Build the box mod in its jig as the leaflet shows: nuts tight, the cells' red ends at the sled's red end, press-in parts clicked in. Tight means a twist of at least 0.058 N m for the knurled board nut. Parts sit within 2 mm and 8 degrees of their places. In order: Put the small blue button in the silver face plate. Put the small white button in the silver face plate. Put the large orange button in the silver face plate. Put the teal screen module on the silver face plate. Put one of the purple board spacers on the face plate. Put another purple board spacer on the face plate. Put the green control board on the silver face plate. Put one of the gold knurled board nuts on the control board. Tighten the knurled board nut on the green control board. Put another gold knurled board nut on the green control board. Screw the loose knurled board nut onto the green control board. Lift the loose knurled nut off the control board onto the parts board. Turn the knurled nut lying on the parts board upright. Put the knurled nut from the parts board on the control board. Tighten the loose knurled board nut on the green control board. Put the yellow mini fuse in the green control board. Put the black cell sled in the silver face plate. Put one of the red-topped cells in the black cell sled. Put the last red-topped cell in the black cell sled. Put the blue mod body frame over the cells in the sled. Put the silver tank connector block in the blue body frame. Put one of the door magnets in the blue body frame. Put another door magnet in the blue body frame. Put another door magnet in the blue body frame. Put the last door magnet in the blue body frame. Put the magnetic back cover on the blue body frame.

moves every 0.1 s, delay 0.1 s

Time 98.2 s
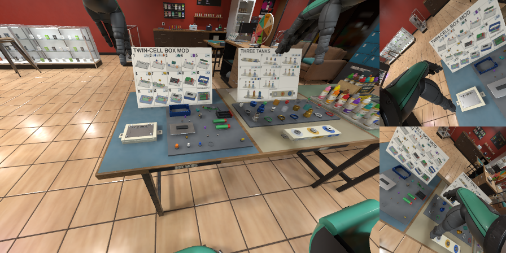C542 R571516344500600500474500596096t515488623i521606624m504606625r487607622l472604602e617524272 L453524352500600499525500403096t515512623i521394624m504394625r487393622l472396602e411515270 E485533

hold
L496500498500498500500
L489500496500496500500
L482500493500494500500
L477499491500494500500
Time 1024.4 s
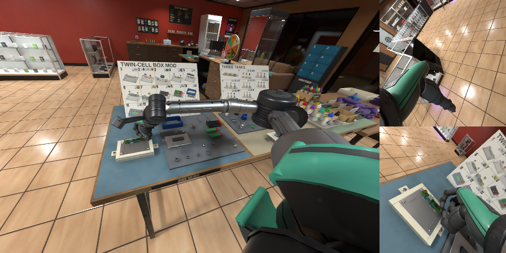C536 R460588347496600504438495578000t511539606i524553608m507544573r490541565l479541559e563536331 L366524246500600499595500470096t515512623i521394624m504394625r487393622l472396602e391525169 E460530

Rt506502499i496498498
Rt507502499
Rt507502498
Rt507503498i499497498
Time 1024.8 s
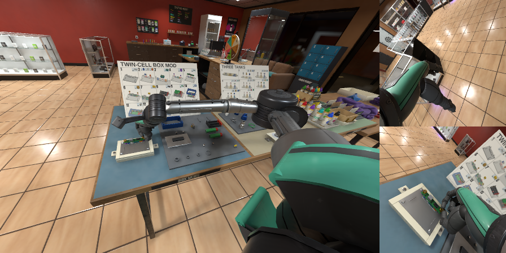C536 R460588347496600504438495578000t513537606i520555608m507544573r490541565l479541559e563536331 L366524246500600499595500470096t515512623i521394624m504394625r487393622l472396602e391525169 E460530

Rt504503498
Rt503501499i499500499
Rt503498500i500504500
Rt503497500i500505500
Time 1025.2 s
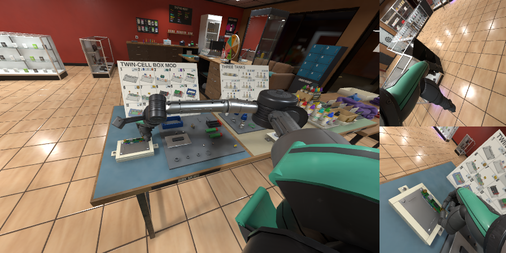C536 R460590350496600504438495578000t516536606i519556608m507544573r490541565l479541559e563538333 L365526249500600499595500470096t515512623i521394624m504394625r487393622l472396602e390527172 E460530

hold
Rt500499500
hold
Rt499500500
Rt500499500
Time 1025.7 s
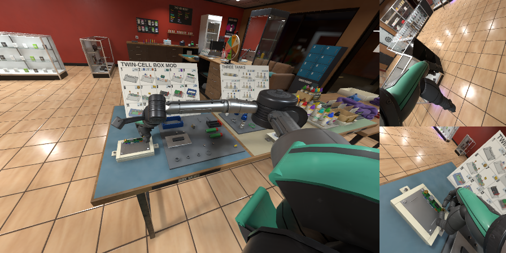C536 R460588347496600504437495578005t518532606i519560608m507544573r490541565l479541559e563536331 L366524246500600499595500470096t515512623i521394624m504394625r487393622l472396602e391525170 E460530

Rt500499500i500501500m500500501l500499500
Rt499499500i499502500r500500501
Rt499501500i499499500l500498501
Rt499505500i500495500
hold
Ri500495500
Rt500498500i500499500
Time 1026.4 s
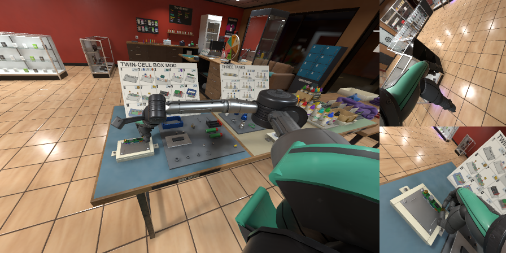C536 R460588347496600504437495578001t517535606i518558608m507544574r490541566l478539560e563536331 L366524246500600499595500470096t515512623i521394624m504394625r487393622l472396602e391525170 E460530

Rt502507496i502491495m500500498r500500498l500501498
Rt503516490i504484489m500500497r500500497l501500497
Rt503521487i504481486m500500497l501501497
Rm500500497r500500497l501501497
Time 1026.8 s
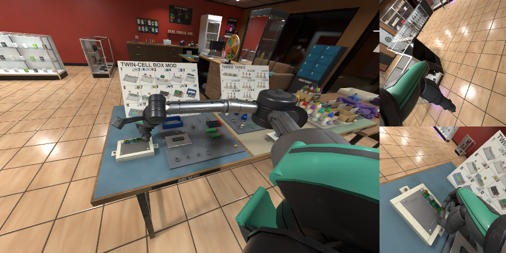C536 R460588347496600504437495578000t518536606i519556607m507544572r490541564l479539557e563536331 L366524246500600499595500470096t515512623i521394624m504394625r487393622l472396602e391525170 E460530

Rt502521486i505480485m500500497r500500497
Rt502519488i504482487m500500497l500500498
Rt501515491i503485490m500500497r499500497l500500498
Ri503484490m500500497l500500498
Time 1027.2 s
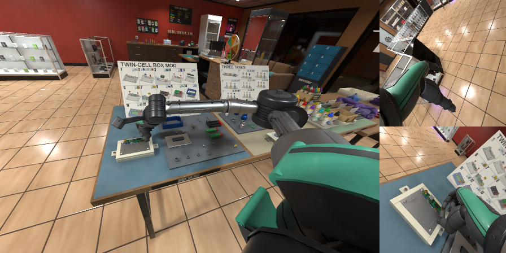C536 R460588347496600504437495578000t519537606i519556608m507544568r491540561l479540555e563536331 L366524246500600499595500470096t515512623i521394624m504394625r487393622l472396602e391525170 E460530

Rt501516490i504483489m500500497r500500497l500501498
Rt502519488i504481487m500500497r500501497l500501498
Rt502520487i504480486
Rt502521486i505480485m500501498l500501499
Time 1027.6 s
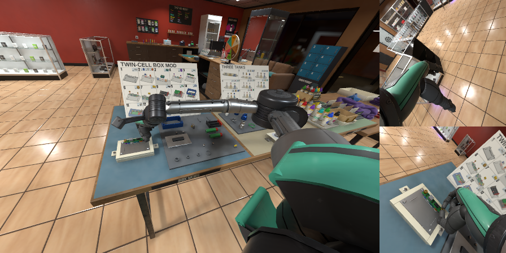C536 R460588347496600504437495578000t519536606i519556608m507544564r490541557l478541552e563536331 L366524246500600499595500470096t515512623i521394624m504394625r487393622l472396602e391525170 E460530

Rr500501499l500501499
hold
hold
hold
R500500500
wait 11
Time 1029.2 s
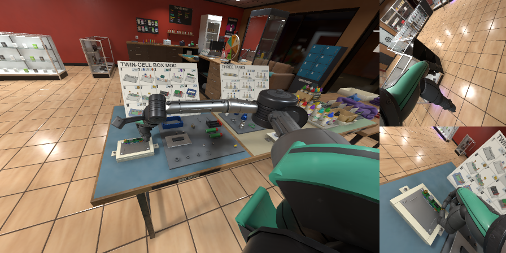C536 R460588347496600504437495578000t519536606i519556608m507545563r490542556l478542551e563536331 L366524246500600499595500470096t515512623i521394624m504394625r487393622l472396602e391525170 E460530

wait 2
R500500500500501500500
R500500500499502500500
R500500500499503500500
R500500500500504500500
R500500499500504500500
